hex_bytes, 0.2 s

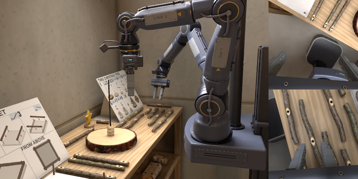R 135 402 1704, -22 92 -33, -83 0 55, 31. L -18 192 958, 0 100 0, -4 0 100, 110. Base. Camera 535, 0 20 98, 100 2 0

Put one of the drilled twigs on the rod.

6DD80A9E588D7B7692B8B7FC7FF7FF800800800000800800800
